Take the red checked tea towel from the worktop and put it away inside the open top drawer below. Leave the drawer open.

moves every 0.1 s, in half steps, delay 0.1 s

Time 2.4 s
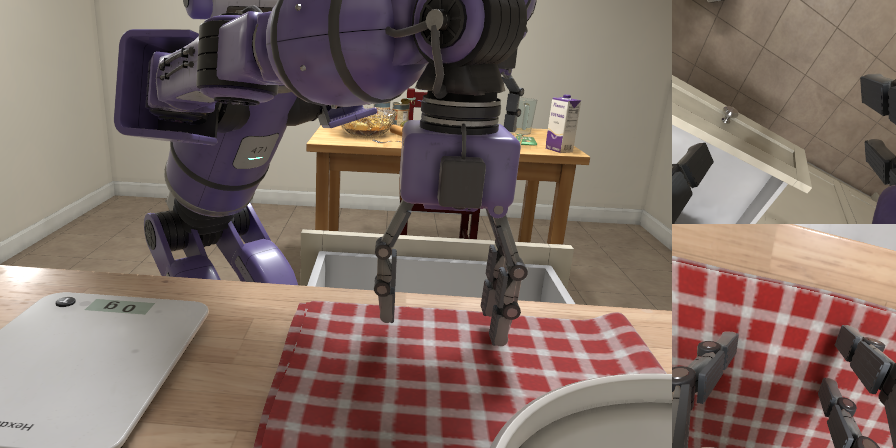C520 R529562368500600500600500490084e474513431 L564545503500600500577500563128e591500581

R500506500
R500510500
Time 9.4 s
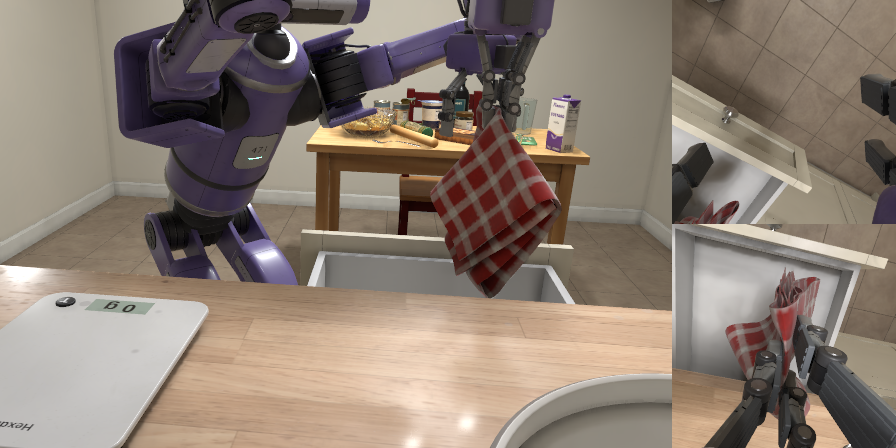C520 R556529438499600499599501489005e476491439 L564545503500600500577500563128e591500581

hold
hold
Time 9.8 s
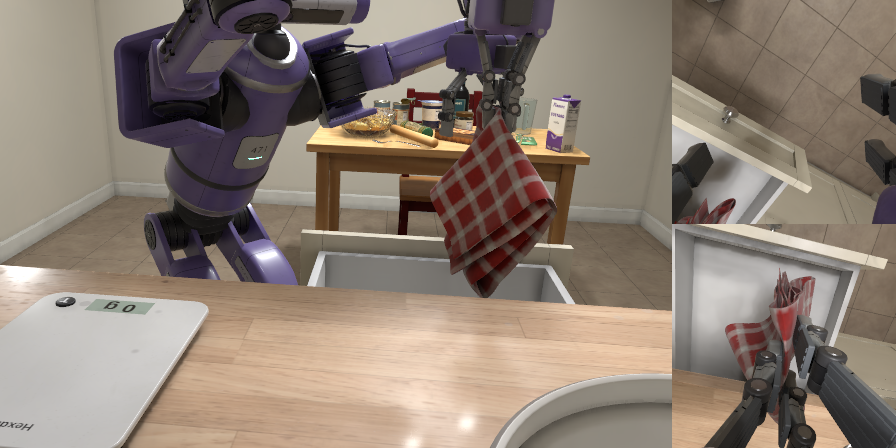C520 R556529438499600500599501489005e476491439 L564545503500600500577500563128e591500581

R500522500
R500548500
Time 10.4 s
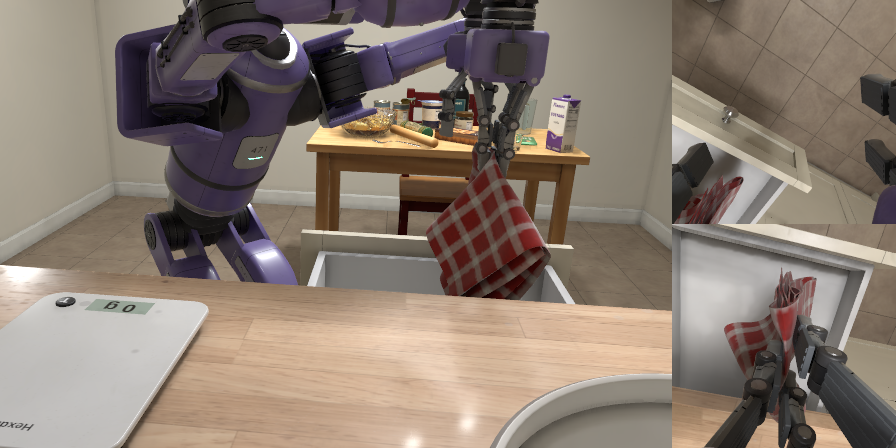C520 R556546438499600499599500489005e474497436 L564545503500600500577500563128e591500581

R496606501500500484500
R488602500498500476500
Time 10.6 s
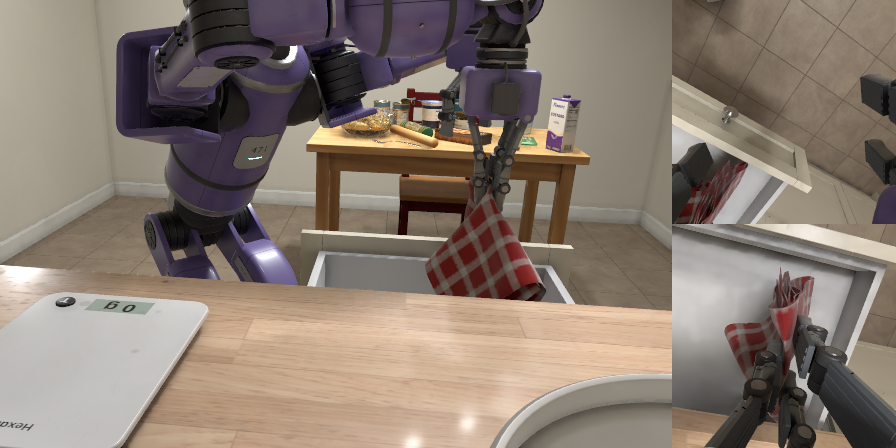C520 R556558438502600499599497490005e472502433 L564545503500600500577500563128e591500581

R470596501498500472500e419542458
R452588505500500472500e403538460
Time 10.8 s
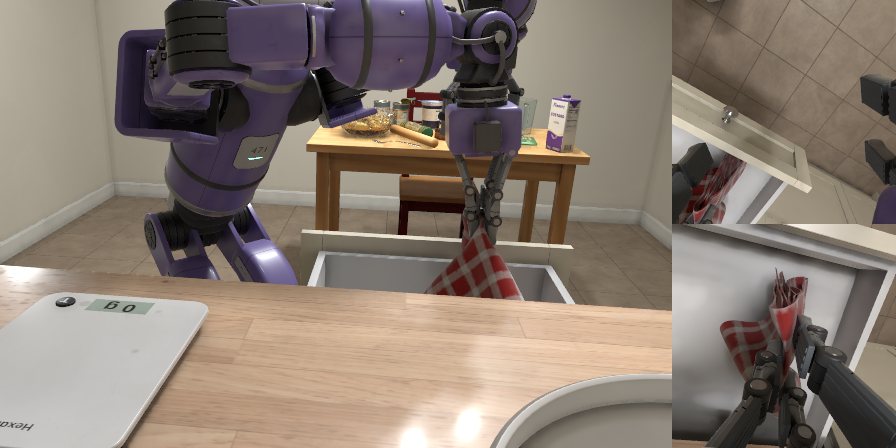C520 R555566438509600498599490490005e466508428 L564545503500600500577500563128e591500581

R434576506500498472500e387534465
R422568508500498472500
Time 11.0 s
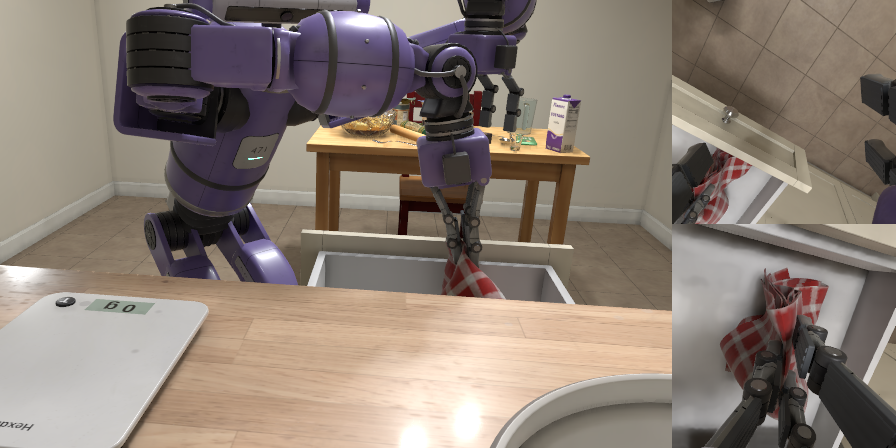C520 R550576439520598497597480490005e455512424 L564545503500600500577500563128e591500581

R416560509500500474500
R418556508498500476500
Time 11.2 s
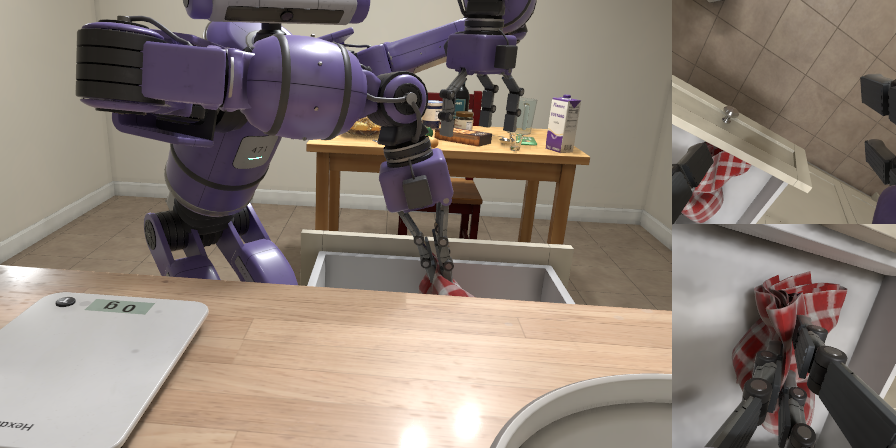C520 R539585440533594496594467491005e442516421 L564545503500600500577500563128e591500581

R430548507499498478500
R442540507499498482500
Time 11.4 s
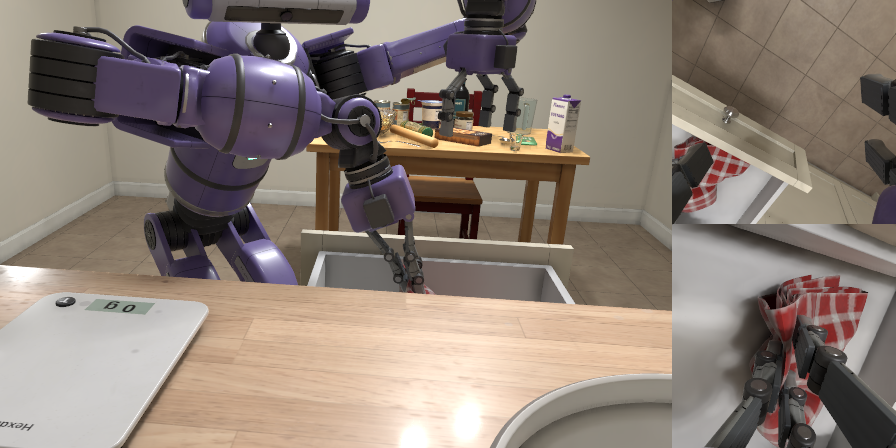C520 R531591441542591495590458491005e429519420 L564545503500600500577500563128e591500581

R456528505500500488500
R470520505501500492500
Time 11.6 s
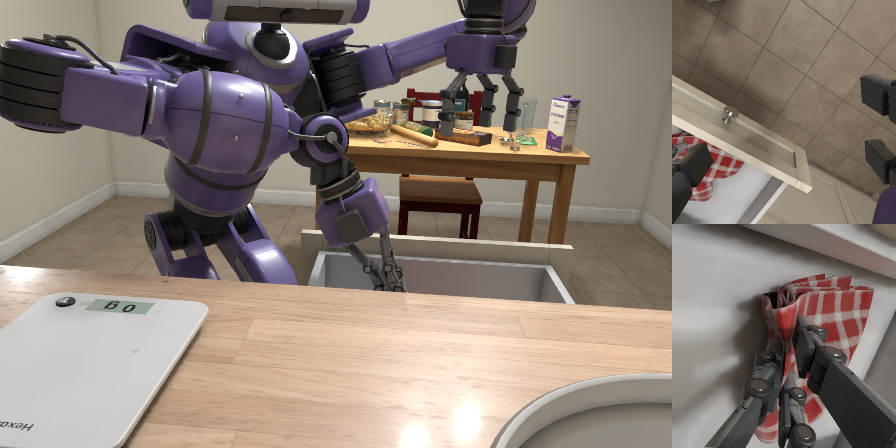C520 R526594441546589495588453492005e419521421 L564545503500600500577500563128e591500581

R486510502499500496500
R496504501
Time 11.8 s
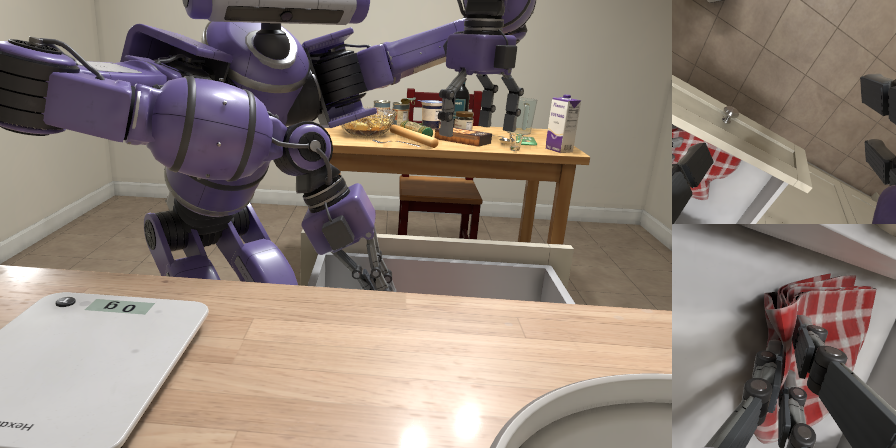C520 R522597442550587495586450492005e414522422 L564545503500600500577500563128e591500581

hold
hold
hold
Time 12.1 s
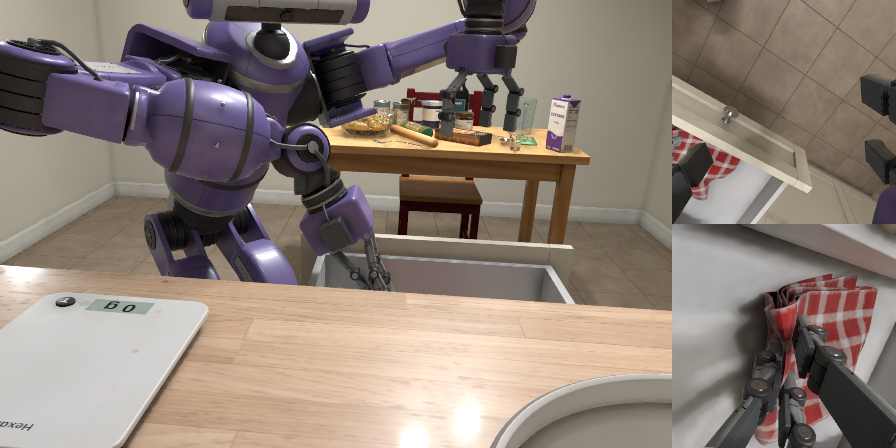C520 R522597442550587495586450492005e413522422 L564545503500600500577500563128e591500581

R500500498500500500540
hold
hold
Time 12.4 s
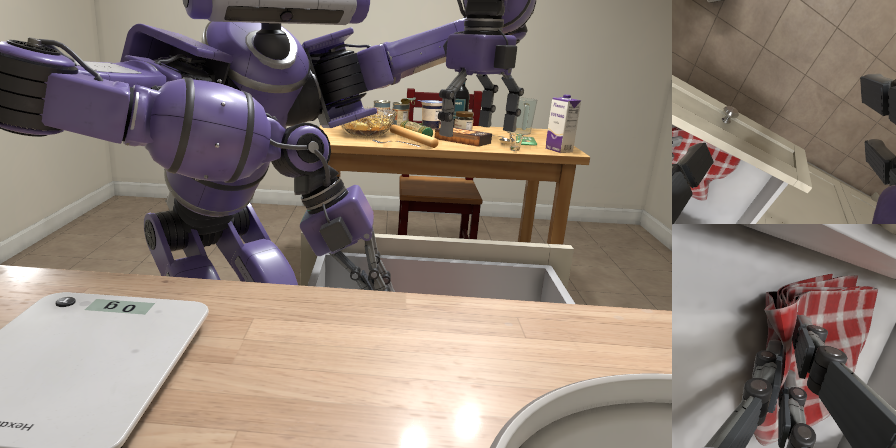C520 R522597442549587495586450492005e414522422 L564545503500600500577500563128e591500581

hold
hold
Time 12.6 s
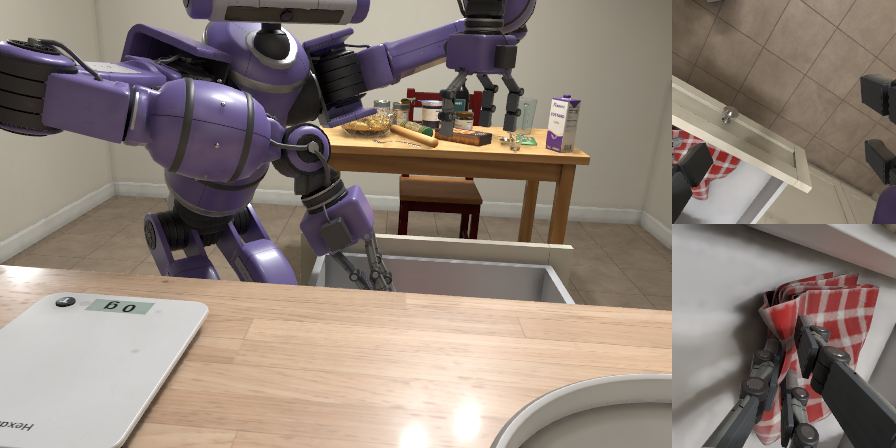C520 R522597442549587495586450492013e413522422 L564545503500600500577500563128e591500581

hold
hold
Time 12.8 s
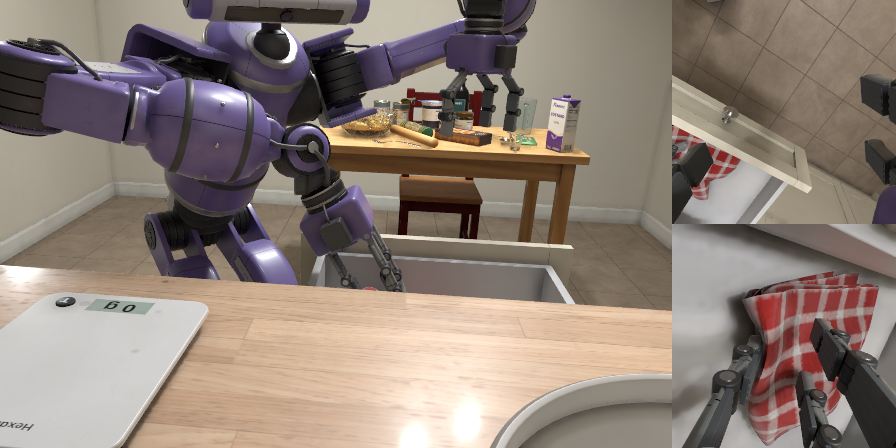C520 R522597442550587495586450492039e413522422 L564545503500600500577500563128e591500581

hold
R496496501
R486478502
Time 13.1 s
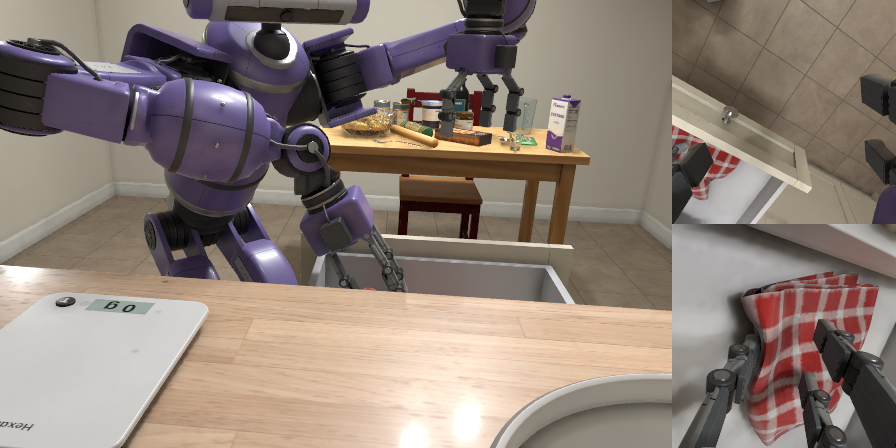C520 R522597442550587495586450492045e413522422 L564545503500600500577500563128e591500581

R476456502
R466434503e456458519
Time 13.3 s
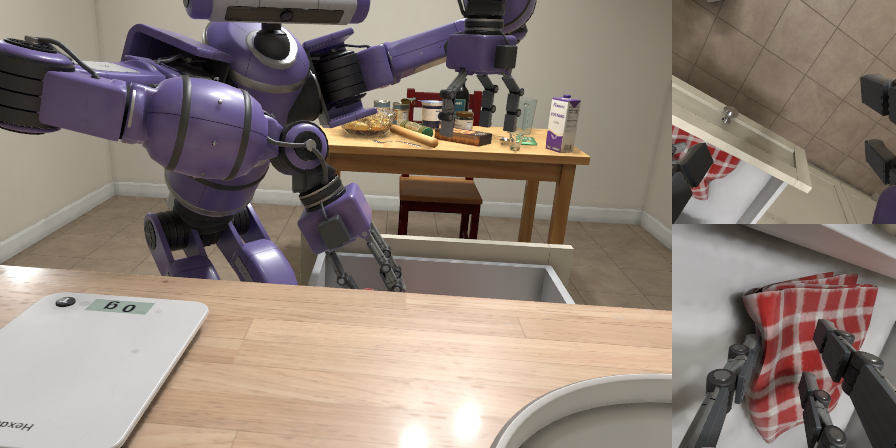C520 R521595442549587495586450492045e412521422 L564545503500600500577500563128e591500581

R462420504500500500540
R462408504500500500540
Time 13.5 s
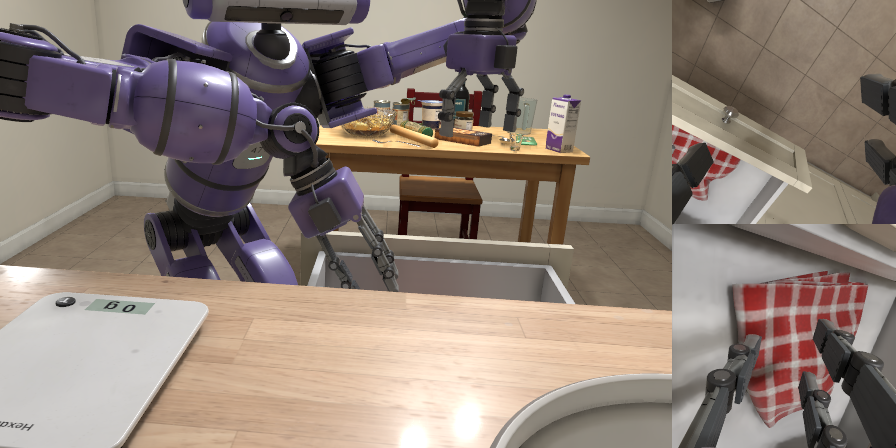C520 R517588442550587495586450492045e407517424 L564545503500600500577500563128e591500581

R464402503500500500540
R468398503500500500540
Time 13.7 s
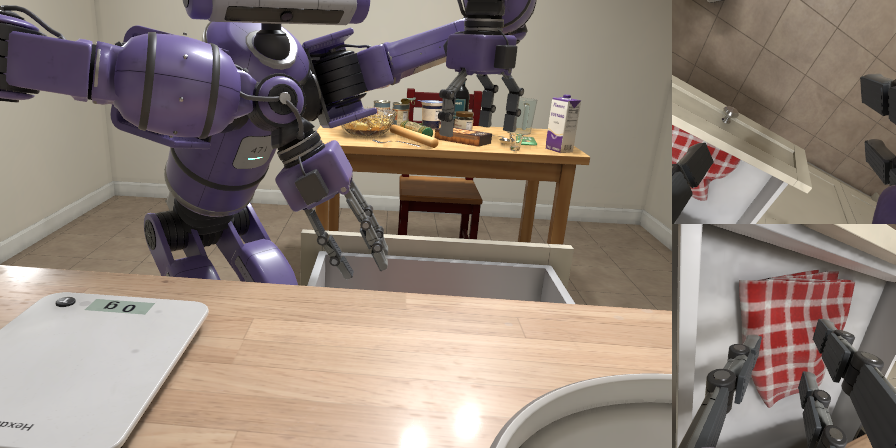C520 R513578443550586495586450492045e401513427 L564545503500600500577500563128e591500581

R476400502500500502540
R484412500500500502532
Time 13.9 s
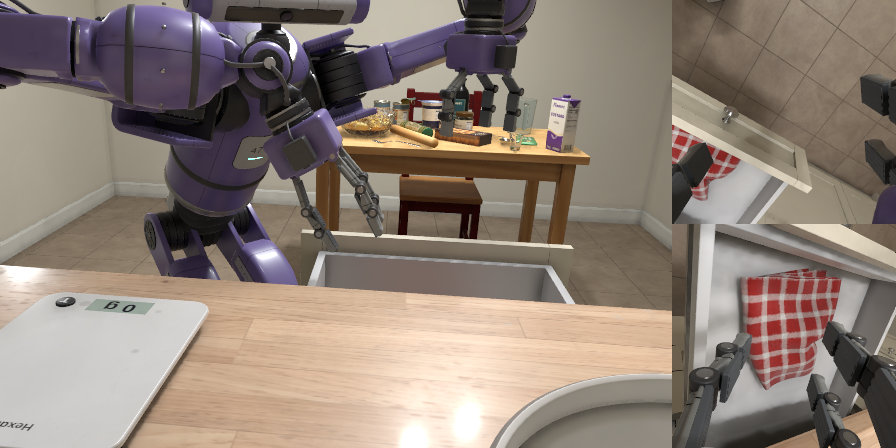C520 R509567443550586494586449492071e396509430 L564545503500600500577500563128e591500581

R490430500
R492448501
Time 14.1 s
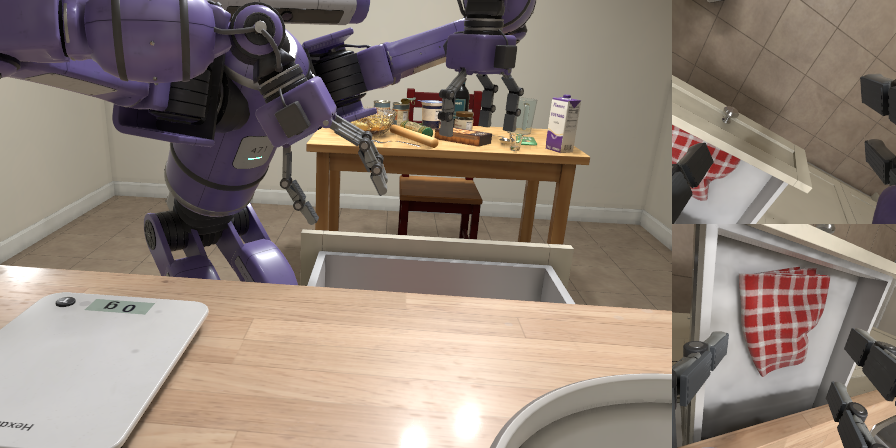C520 R508559443550586494586450492099e394507432 L564545503500600500577500563128e591500581

R494464501
R498482500
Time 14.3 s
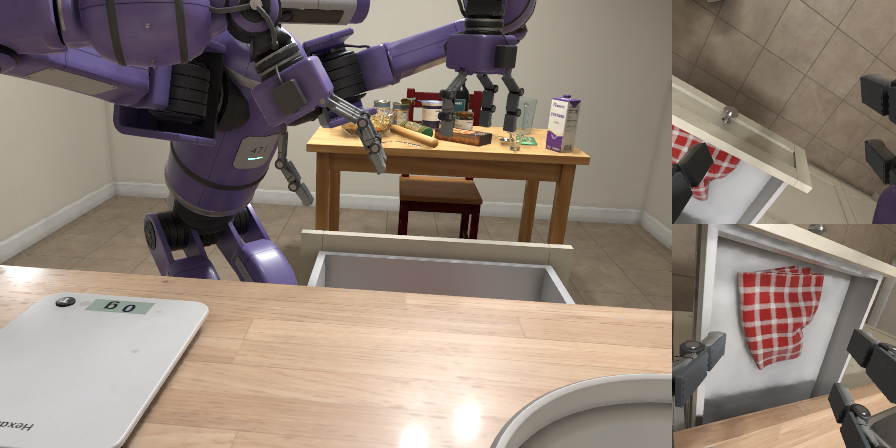C520 R506551443550587495586450492103e393506432 L564545503500600500577500563128e591500581

hold
hold
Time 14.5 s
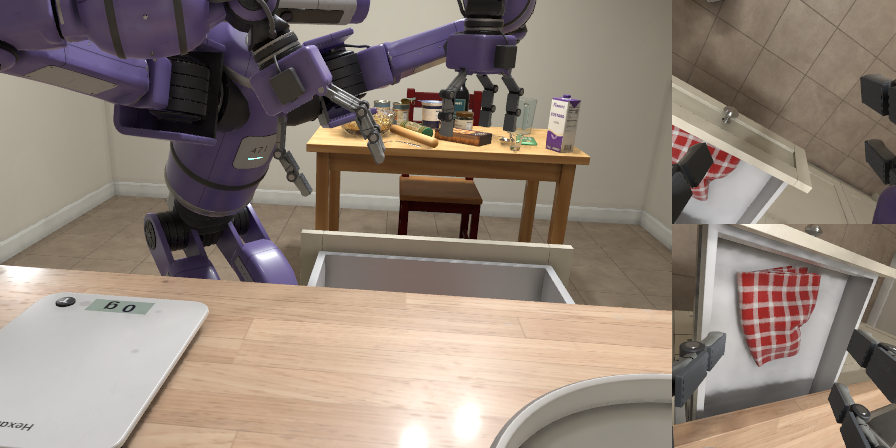C520 R506549443550587495586450492103e393506433 L564545503500600500577500563128e591500581

hold
hold
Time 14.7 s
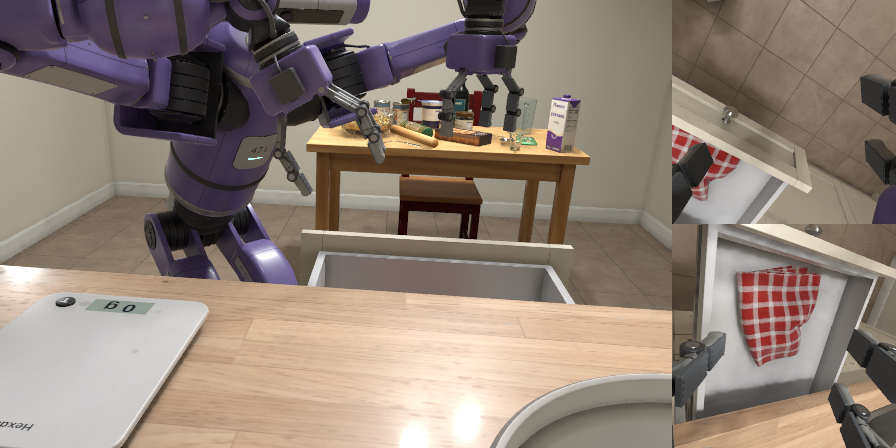C520 R506549443550587495586450492103e393506433 L564545503500600500577500563128e591500581

hold
hold
